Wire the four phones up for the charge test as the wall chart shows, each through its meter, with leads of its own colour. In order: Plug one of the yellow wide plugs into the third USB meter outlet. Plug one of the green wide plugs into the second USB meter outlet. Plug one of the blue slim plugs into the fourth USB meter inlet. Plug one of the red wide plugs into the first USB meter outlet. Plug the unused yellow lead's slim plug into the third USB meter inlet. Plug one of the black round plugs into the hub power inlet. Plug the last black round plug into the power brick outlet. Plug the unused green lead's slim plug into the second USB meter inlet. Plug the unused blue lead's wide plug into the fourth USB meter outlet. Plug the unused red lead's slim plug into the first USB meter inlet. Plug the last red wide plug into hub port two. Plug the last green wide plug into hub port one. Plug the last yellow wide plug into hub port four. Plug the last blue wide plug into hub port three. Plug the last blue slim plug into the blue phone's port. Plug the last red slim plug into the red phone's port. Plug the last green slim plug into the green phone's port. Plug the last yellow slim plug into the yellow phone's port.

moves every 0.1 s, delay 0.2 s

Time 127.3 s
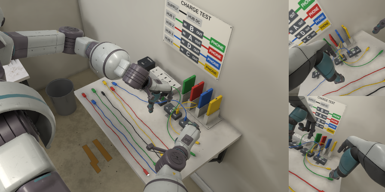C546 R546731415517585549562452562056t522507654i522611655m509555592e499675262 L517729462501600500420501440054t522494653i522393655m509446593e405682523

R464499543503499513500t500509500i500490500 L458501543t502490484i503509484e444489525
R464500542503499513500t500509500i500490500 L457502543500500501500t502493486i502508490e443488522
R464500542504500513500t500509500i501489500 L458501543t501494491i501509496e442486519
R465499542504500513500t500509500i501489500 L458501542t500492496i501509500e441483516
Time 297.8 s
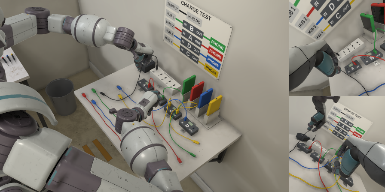C546 R515737460536582544551443564009t524537633i526580635m509555592e524684313 L504728530487598514422499437007t521462653i523422654m509446592e381669537

L540505528509498506500i499494501e547497486
L532505522508499504500t500502501e537498487
L519501513
L506500505502500500500
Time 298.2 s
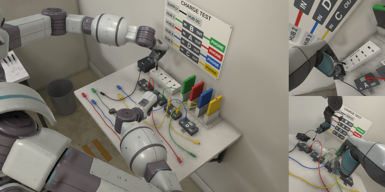C546 R515737460536582544551443564009t524537633i526580635m509555592e524685313 L519729542478594524423499436009t521463653i524421655m509445593e397668533

L499501500
hold
hold
hold
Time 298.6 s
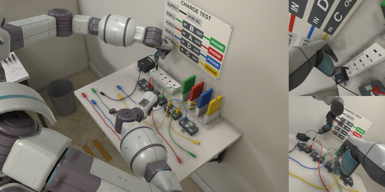C546 R515736460536582544551443564009t524537633i526580635m509555592e524684313 L523729546476593528424500435010t521464653i523420655m509445593e403667531

hold
hold
L500499500
hold
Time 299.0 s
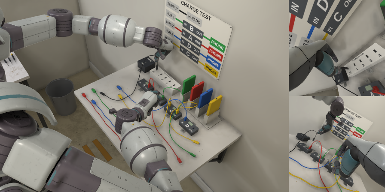C546 R515736460536582544551443564009t524537633i526580635m509555592e524684313 L524730545476593528424500435010t521464653i523420655m509445593e402667531

hold
hold
L497512505
L494524509
L492534513
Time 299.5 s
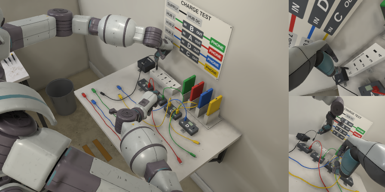C546 R515736460536582544551443564009t524537633i526580635m509555592e524684313 L524729545476593528424500435010t521464653i523420655m509445593e402667531

L493532513501501500500e494510499
L494525510
L496517506
L498508503
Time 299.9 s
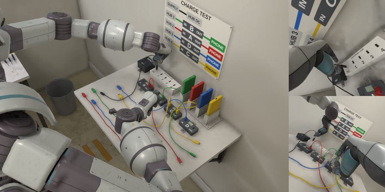C546 R515736460536582544551443564009t524537633i526580635m509555592e524684313 L521742551476593529423500436010t521464653i523420655m509445593e400672530

hold
hold
hold
Lm500501500
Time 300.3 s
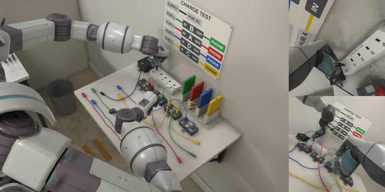C546 R515736460536582544551443564009t524537633i526580635m509555592e524684313 L520745552476593529423500436010t521464653i523420655m509445593e399673530

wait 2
Lt502492499i503508498
hold
Lt502492499i503508498
Lt501492499i502508498
Lt501492499i502508498
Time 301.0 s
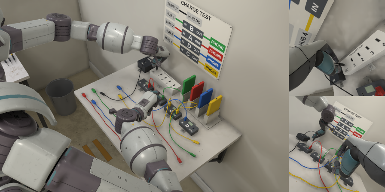C546 R515736460536582544551443564009t524537633i526580635m509555592e524684313 L520745552476593529423500436001t523458653i526426653m509446593e399673530

Lt501491498i501508497
Lt501490497i501508497
Lt502489497
hold
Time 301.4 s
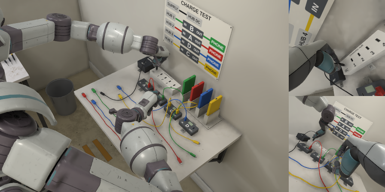C546 R515736460536582544551443564009t524537633i526580635m509555592e524684313 L520745552476593529423500436000t524452653i528431652m509446593e399673530

Lt503490497i501508497
Li501508497
hold
hold
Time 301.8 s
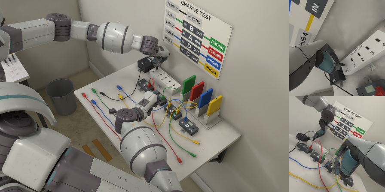C546 R515736460536582544551443564009t524537633i526580635m509555592e524684313 L520745552476593529423500436000t524451653i528431652m509446593e399673530

L499502499
L498503498
L498505498
L498507498
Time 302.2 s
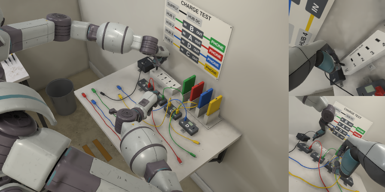C546 R515736460536582544551443564009t524537633i526580635m509555592e524684313 L520745551476593529423501436000t525451653i529430653m509446593e399673530

L498509499i501508497
L498510499
L498512500
L498513500t501491497i500506498
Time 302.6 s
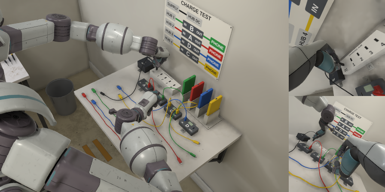C546 R515736460536582544551443564009t524537633i526580635m509555592e524684313 L519745551477593530423501436000t525451652i530430652m509446593e399674530

hold
hold
L497512500
hold
hold
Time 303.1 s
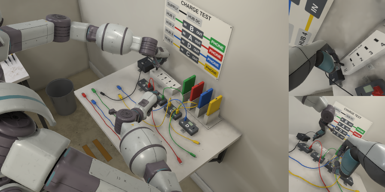C546 R514737460536582544551443564009t524537633i526580635m509555592e524684313 L520746551477593530423502436000t525450652i530430652m509446593e399674530

L496512501
hold
L495513502
L496510502
L496511501
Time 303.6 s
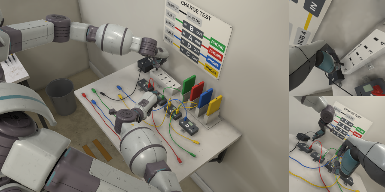C546 R514737460536582544551443564009t524537633i526580635m509555592e524684313 L519746551477593530423502436000t525450652i530430652m509446593e398674530

L497512500
hold
hold
hold
hold
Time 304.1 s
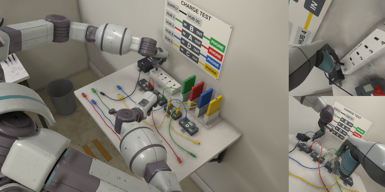C546 R514736460536582544551443564009t524537633i526580635m509555592e524684313 L519747551478593530423502436000t525450652i530430652m509446593e398675530

hold
L498508500t496515501i492490503m500499500
L499504500t496521501i490484503
L500503501t496523501i490481503
Lt499508500i495490500
L500498501t501499500i500500499
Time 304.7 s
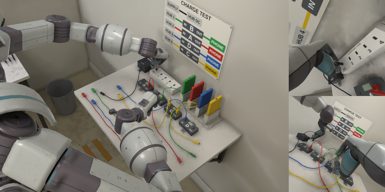C546 R515737460536582544551443564009t524537633i526580635m509555592e524685313 L519748551476593529423500436014t521466653i523418655m509445593e398675530

Li500504499
Li501504500
Li500502500
L500502500
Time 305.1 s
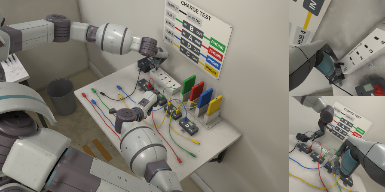C546 R515736460536582545551442564009t524537633i526580635m509555592e524684313 L519747551476593529423501436018t521468653i522415655m509445593e398674530

L500500499
L502493497
L504484494e504492502
L506472488e506487503
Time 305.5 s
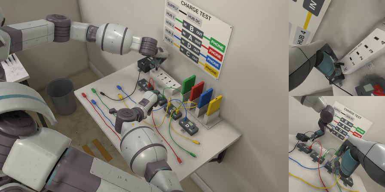C546 R515736460536582544551443564009t524537633i526580635m509555592e524684313 L519746551476593529423500436017t521468653i523416655m509445593e398674530

L504464483e504485504
L495462477498500498500e493487507
L481469472495500497500e479492511
L466483471492501495500e463498514
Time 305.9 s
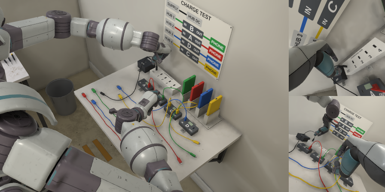C546 R515736460536582545551442564009t524537633i526580635m509555592e524684313 L520732544478593529423501436017t521468653i523416655m509445593e398668532

L457494472491501494500e452503514
L452500473490501493500e445504512
L452501472489502493500e444504510
L452501472489502493500e443502508
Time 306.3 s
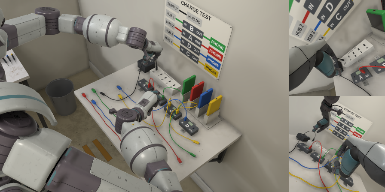C546 R515736460536582545551443564009t524537633i526580635m509555592e524684313 L507727534485597521422501437017t521468653i523416655m509445593e386668536

L453502472489501493500e444500506
L456501474490501494500
L460501477491501495500
L475502485493501497500
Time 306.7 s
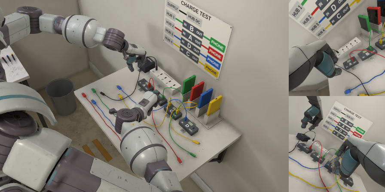C546 R515736460536582545551443564009t524537633i526580635m509555592e524684313 L489727522496600507421502439017t521468653i523416655m509445593e363669540

hold
L500502499
hold
L501500500500500500500
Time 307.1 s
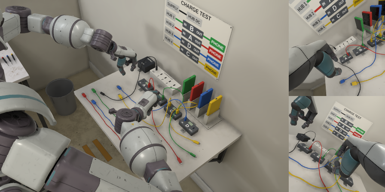C546 R515736460536582544551443564009t524537633i526580635m509555592e524684313 L481728516500600500420501440017t521468653i523416655m509445593e350668540

hold
L499500500
hold
hold
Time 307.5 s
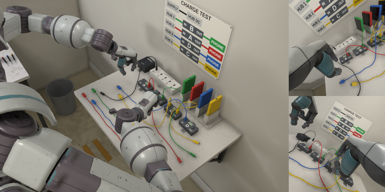C546 R515736460536582544551443564009t524537633i526580635m509555592e524684313 L481727516500600500420501440017t521468653i523416655m509445593e350668540

hold
Lt500501500i500498500
Lt500510502i499487502
Lt500527502i499471501
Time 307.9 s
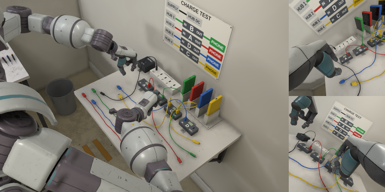C546 R515736460536582544551443564009t524537633i526580635m509555592e524684313 L481728516500600500420501440017t521468653i523416655m509445593e350668540

Lt500534500i499466499
Lt500533497i500470496
Lt500521496
hold
